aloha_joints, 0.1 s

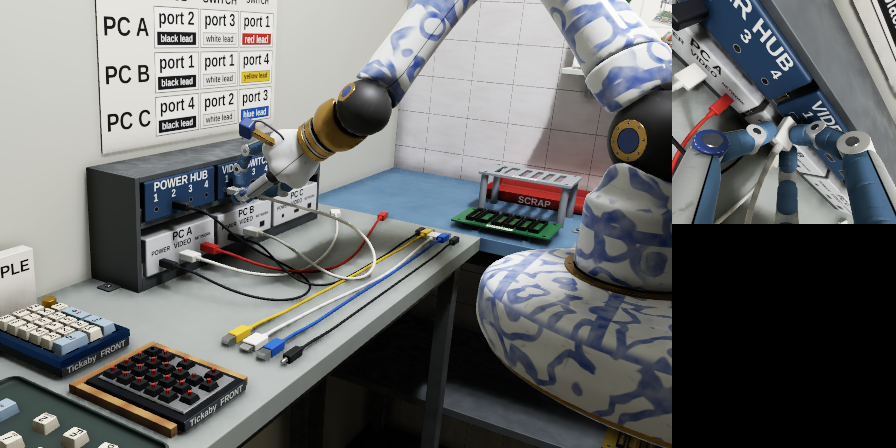R joints 29 40 48 126 38 -41 19, 617 77 120, 80 2 -60, 25 -92 31, 14, tips 0 -16 146, 11 7 143, -11 11 146. Torso joints 511. Base. Camera -35 862 383, 50 -82 -29, -84 -54 6
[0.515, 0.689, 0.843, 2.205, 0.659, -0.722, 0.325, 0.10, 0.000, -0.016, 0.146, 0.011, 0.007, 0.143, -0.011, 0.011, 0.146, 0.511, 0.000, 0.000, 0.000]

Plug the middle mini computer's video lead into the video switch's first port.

[0.507, 0.694, 0.835, 2.183, 0.674, -0.708, 0.314, 0.00, -0.001, 0.003, 0.136, 0.008, 0.005, 0.142, 0.007, -0.011, 0.130, 0.511, 0.000, 0.000, 0.000]
